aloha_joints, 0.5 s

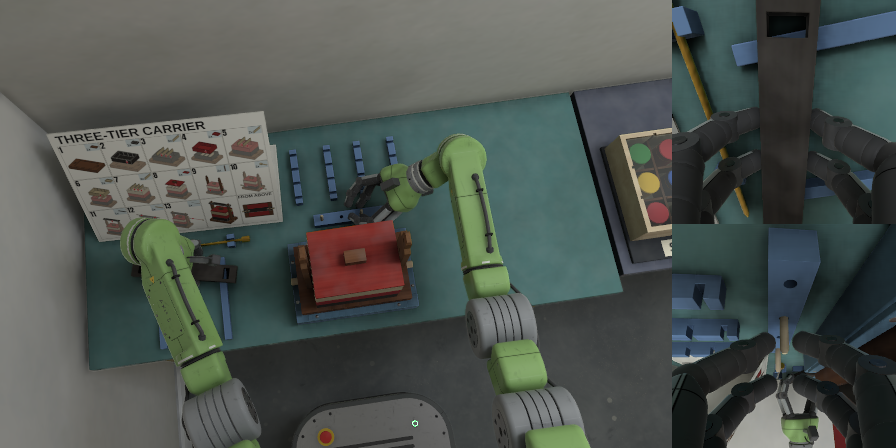R joints 1 34 16 41 87 -117 -145, 613 -19 57, -8 74 -67, -99 -10 0, 12, tips 18 -13 146, 18 14 146, -18 14 146, -18 -13 147. L joints 17 2 66 28 39 -117 9, 543 343 24, 0 0 -100, -98 21 0, 29, tips 19 23 146, 18 -22 146, -18 -22 146, -18 23 146. Torso joints 697. Base. Camera 268 67 1235, 26 -3 -96, -14 -99 -1
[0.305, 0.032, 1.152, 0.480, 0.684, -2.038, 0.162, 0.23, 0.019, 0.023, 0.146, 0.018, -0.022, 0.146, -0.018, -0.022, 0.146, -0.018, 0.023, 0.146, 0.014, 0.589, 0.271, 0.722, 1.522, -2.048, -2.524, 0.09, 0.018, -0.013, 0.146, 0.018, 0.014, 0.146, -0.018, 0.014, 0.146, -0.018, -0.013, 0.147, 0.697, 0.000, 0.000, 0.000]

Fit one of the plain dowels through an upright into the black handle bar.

[0.305, 0.031, 1.153, 0.481, 0.684, -2.039, 0.162, 0.11, 0.018, -0.001, 0.136, 0.018, 0.011, 0.131, -0.018, 0.011, 0.131, -0.018, -0.010, 0.130, 0.014, 0.584, 0.274, 0.726, 1.524, -2.051, -2.521, 0.00, 0.018, -0.008, 0.147, 0.018, 0.009, 0.146, -0.018, 0.007, 0.146, -0.018, -0.004, 0.147, 0.697, 0.000, 0.000, 0.000]
